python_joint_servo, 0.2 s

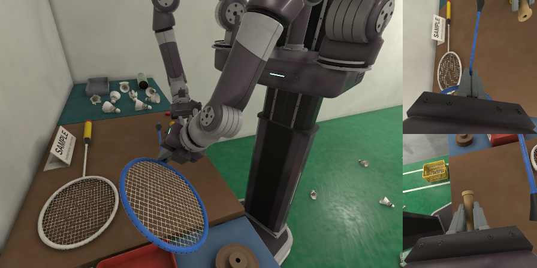R joints 37 33 80 80 90 41 -21, 277 -167 96, 27 62 -73, 93 -37 2, 20. L joints -11 32 75 50 88 41 -22, 460 -37 160, 16 -70 -70, -67 44 -60, 6. Torso joints 884. Base. Camera 691 355 490, -58 -64 -50, -74 67 2
right.servo_j([0.647, 0.576, 1.389, 1.398, 1.577, 0.722, -0.363])
right.gripper.move(0.020)
left.servo_j([-0.190, 0.551, 1.301, 0.866, 1.540, 0.715, -0.377])
left.gripper.move(0.006)
torso.move(0.884)
base.move(0.000, 0.000, 0.000)

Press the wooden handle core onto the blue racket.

right.servo_j([0.883, 0.629, 1.251, 1.432, 1.302, 0.701, -0.270])
right.gripper.move(0.000)
left.servo_j([-0.190, 0.552, 1.299, 0.866, 1.539, 0.713, -0.376])
left.gripper.move(0.000)
